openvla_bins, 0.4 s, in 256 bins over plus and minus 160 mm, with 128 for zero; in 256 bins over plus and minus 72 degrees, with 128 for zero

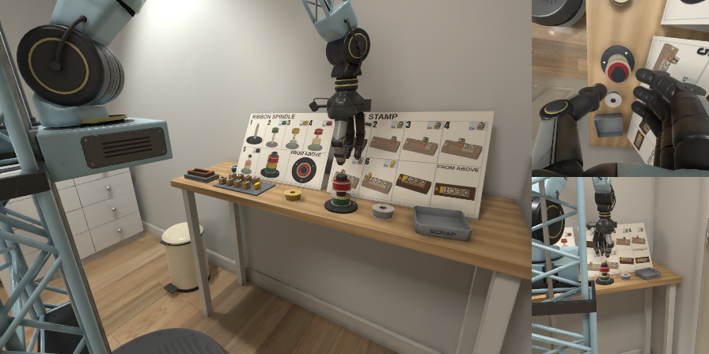R 228 -67 746, 8 94 34, 52 -33 79, 41, tips 0 -33 176, 30 31 178, 0 31 178, -30 31 178. Base. Camera 347, -6 -95 -31

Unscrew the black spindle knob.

128 133 130 133 202 152 72 128 128 128 128 128 128 128 128 128 128 128 128 128 128 128
